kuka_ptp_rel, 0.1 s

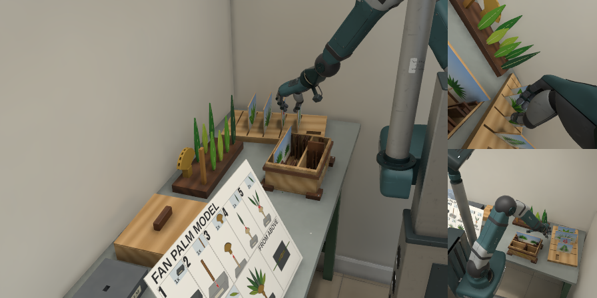R joints -58 29 117 -12 -32, 363 484 165, 39 2 -92, 11 99 6, 20, tips 15 30 125, 21 64 126, 4 64 126. Torso joints 688. Base. Camera -1058 297 833, 83 25 -50, 26 -96 -5

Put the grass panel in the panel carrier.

PTP_REL {A1 -0.05, A2 -0.04, A3 0.05, A4 -0.02, A5 0.02}
GRIP(19.9)
SET_base({forward 28.1, left 0.0, turn_left -0.12})
